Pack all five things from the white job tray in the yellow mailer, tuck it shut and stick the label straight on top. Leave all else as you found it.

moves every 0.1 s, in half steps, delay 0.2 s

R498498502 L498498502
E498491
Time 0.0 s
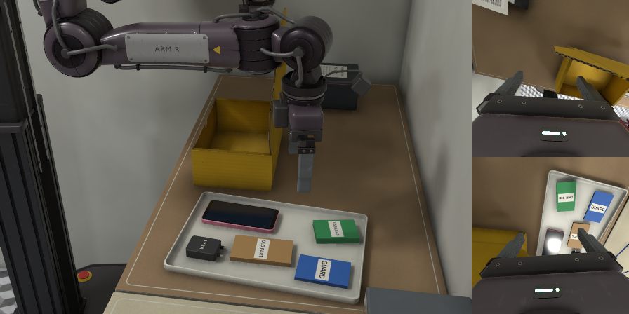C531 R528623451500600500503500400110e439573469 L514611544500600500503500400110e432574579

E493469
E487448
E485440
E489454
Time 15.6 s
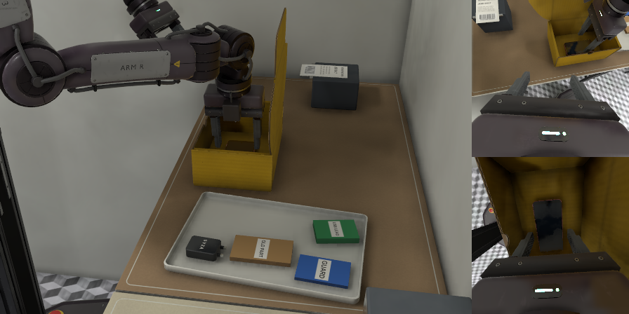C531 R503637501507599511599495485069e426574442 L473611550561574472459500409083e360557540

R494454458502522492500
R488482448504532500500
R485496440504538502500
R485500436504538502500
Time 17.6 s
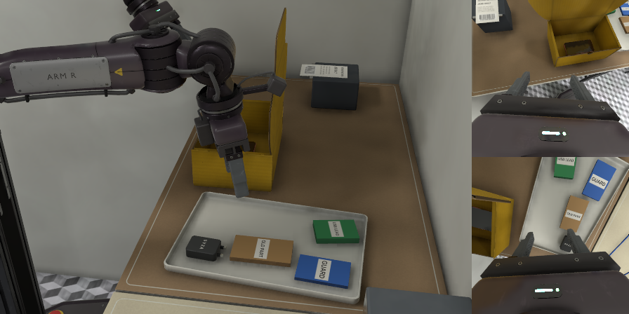C531 R503625443516599501517498401069e405574434 L473611549561574472459500409083e361557540

R526514452500532502500
R522520458500528502500
R512528476500518502500
R502530492500506500500
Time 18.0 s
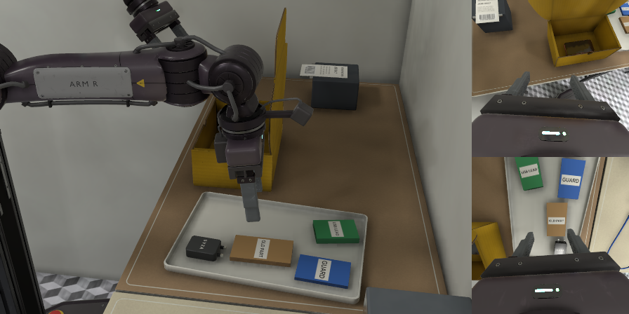C531 R510628432513599498489500401069e413575435 L473611549561574472459500409083e360557540

R498518498
hold
R498500500
hold
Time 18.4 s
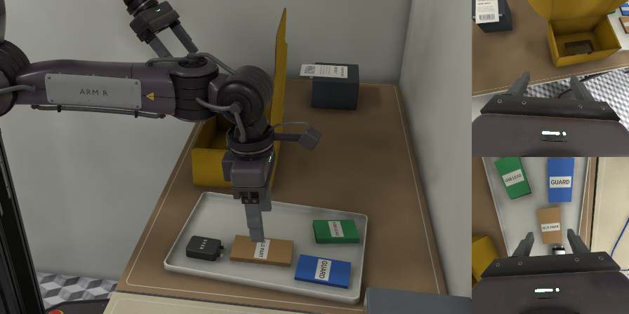C531 R512634428512599498482500402069e416575437 L473611549561574472459500409083e360557540

R498502500
R498514500
R500528502500498500500
R500534502
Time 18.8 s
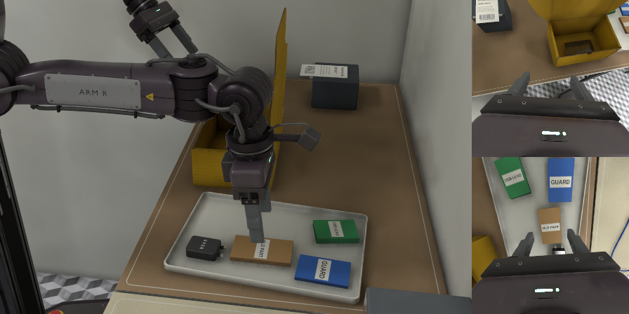C531 R512634428512599498482500402069e415575437 L473611549561574472459500409083e360557540

R498534500500498498500e508500518
R498528500
R498522500
R498518500
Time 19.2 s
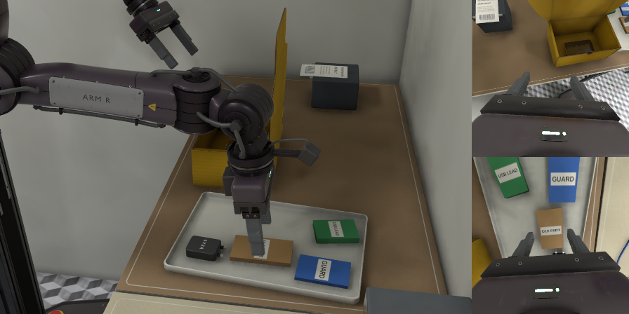C531 R512641429512599498483500401069e417575439 L473611549561574472459500409083e360557540

R498516500
R498510500
hold
hold
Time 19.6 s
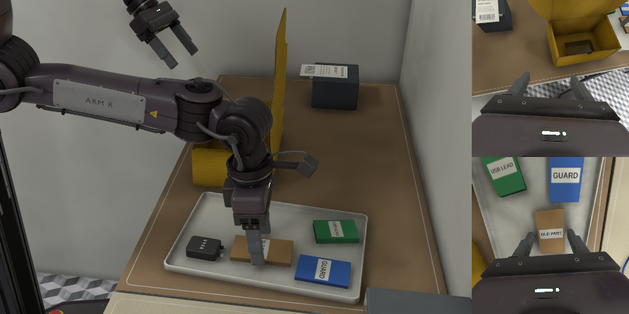C531 R512646429512599498483500401069e417575441 L473611549561574472459500409083e360557540

R498498498500500500497
hold
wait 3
R498498500500500500497
hold
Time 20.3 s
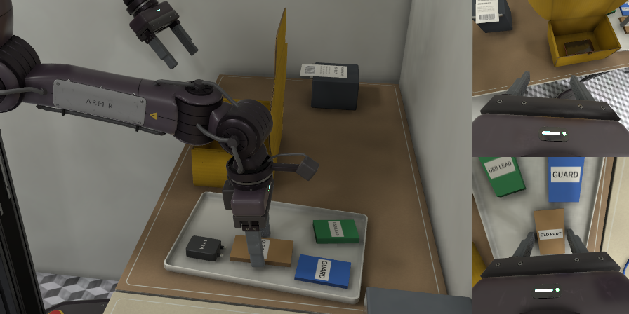C531 R512646429512599498483500401066e417575441 L473611549561574472459500409083e360557540

R498500500500500500497
R498500500
R498498500500500500497
hold
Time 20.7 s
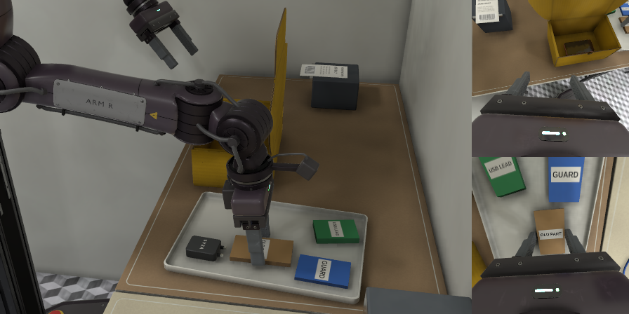C531 R512646429512599498483500401060e417575441 L473611549561574472459500409083e360557540

R498498500500500500497
hold
hold
R498496500
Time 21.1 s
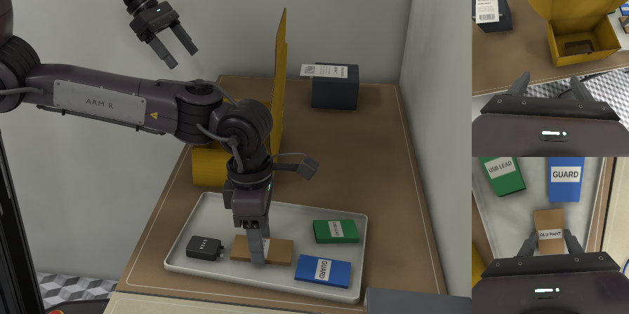C531 R512646429512599498483500401055e417575441 L473611549561574472459500409083e360557540

R498478500500498500500
R498460500500496500497
R498448502500486500500
R494444508500472500500
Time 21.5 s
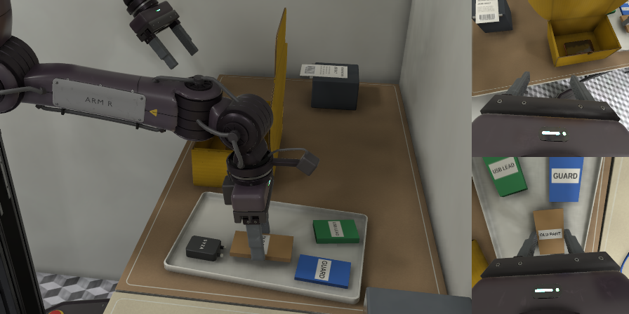C531 R512643429512599498484500401055e417575440 L473611549561574472459500409083e360557540

R484452524500466498500
R474464542498464496500
R468472552498464496500
R465476554498464496500
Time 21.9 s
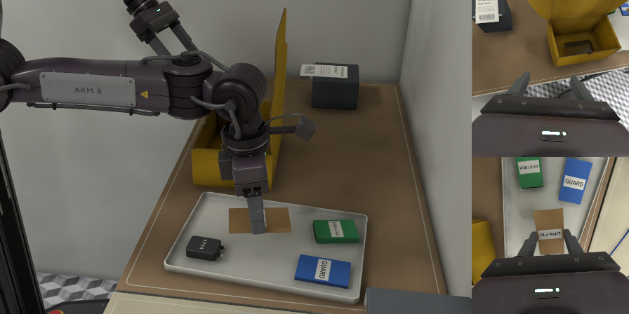C531 R509633433513599500505499400055e413575438 L473611549561574472459500409083e360557540

R465476556498464496500
R467476556498464496500
R467476554498466496500
R466478552498466496500
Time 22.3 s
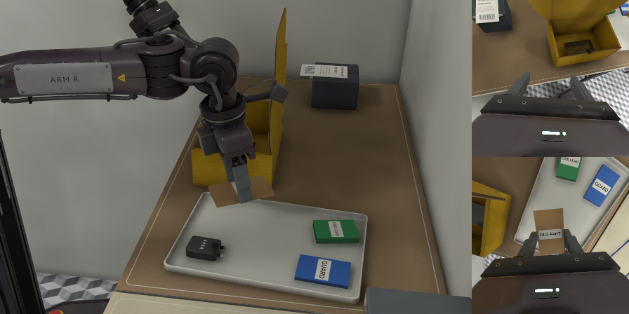C531 R502627445516599502532497405055e405574435 L473611549561574472459500409083e360557540

R470480546500470496500
R476484538500476498500
R482488526500484498500
R490492514500490498500
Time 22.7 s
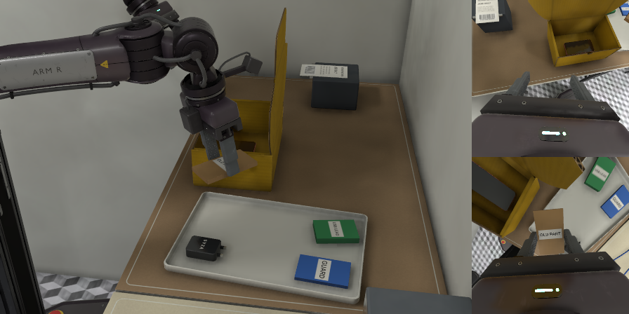C531 R496623456518598505554494416055e399572431 L473611549561574472459500409083e361557540

R496496506
hold
hold
R498498504500494500500
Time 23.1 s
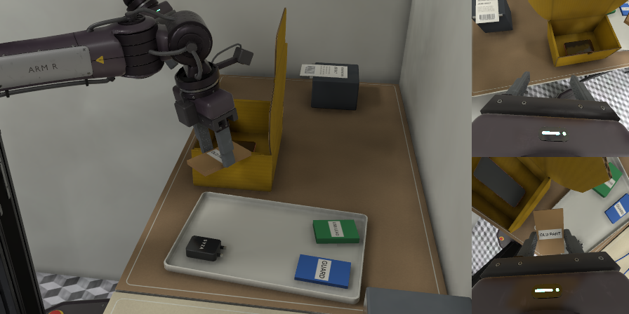C531 R494621459519598506559493420055e398572429 L473611549561574472459500409083e361557541

R496498510498484498500
R496498516496476498500
R496498520496468498500
R498498524494464496500
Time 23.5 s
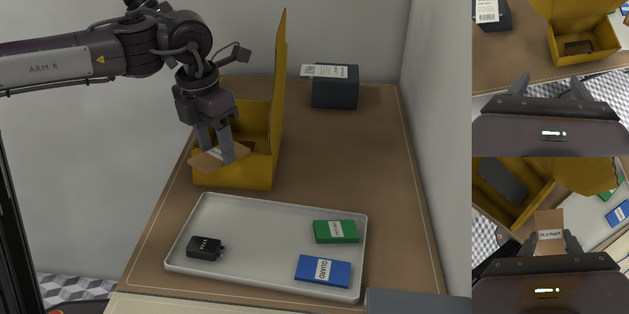C531 R494621461519598506565492425055e398572429 L473611549561574472459500409083e361557541

R500498530494464496500
R504498548496464498500
R511498570496464498500
R517500588496466496500
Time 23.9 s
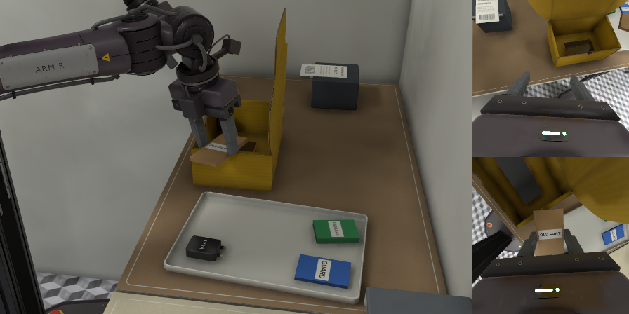C531 R494621466519598507581488443055e400572427 L473611549561574472459500409083e361557541

R523502600496466496500
R525500606496466498500
R523504600496468500500
R515530574498476506500
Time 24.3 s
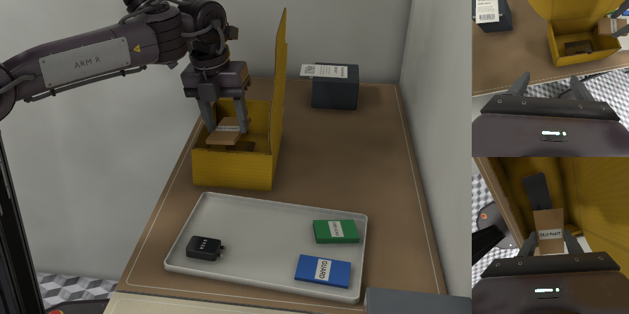C531 R499621487519598509594484470055e414574428 L473611549561574472459500409083e361557540

R506558544502486514500
R502572518504494518500
R498570502504498518500
R496556496504500514500
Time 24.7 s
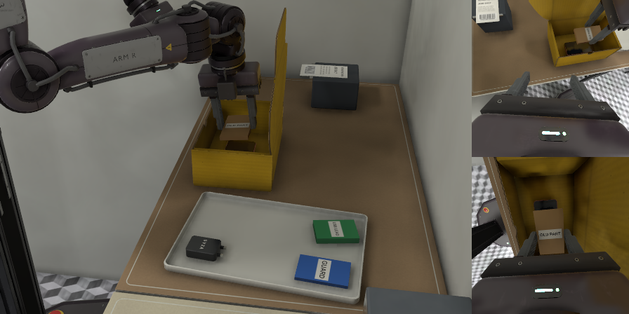C531 R502630502510599510598491485055e425575439 L473611550561574472459500409083e360557540

R496540498
R498528498500500502500
R498522498500500500508
R500512498
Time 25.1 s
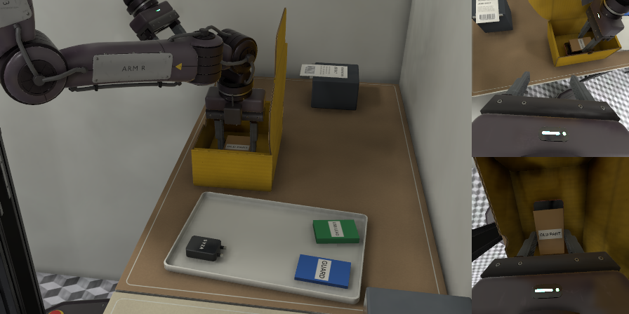C531 R502642502502599512599500485055e426574445 L473611549561574472459500409083e360557540

hold
hold
hold
hold
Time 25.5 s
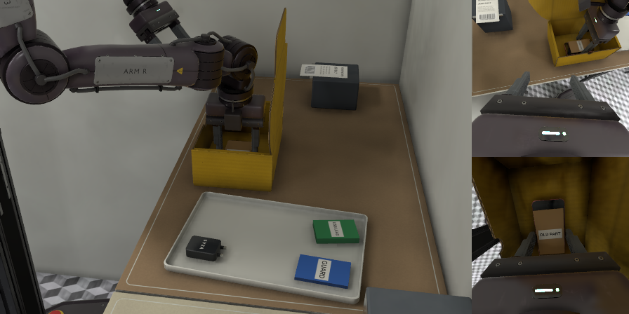C531 R502645502502599512599500485063e427574445 L473611549561574472459500409083e360557540

R498494498
R498476498500500498500
R500456498498500492500
R504438498496500480500
R508426496496500470500
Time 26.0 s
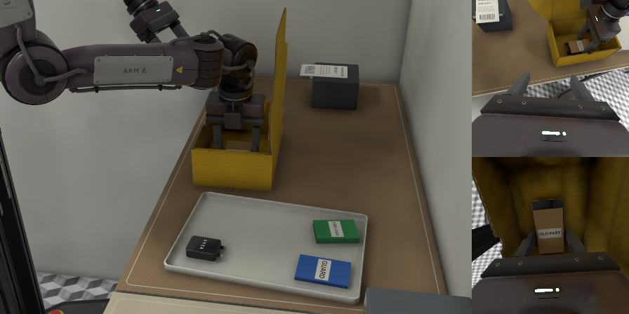C531 R502642501503599512599499485063e427574445 L473611549561574472459500409083e360557540

R506424490496500464500
R504430482496504466503
R496452464502516480500
R489474446508528494500
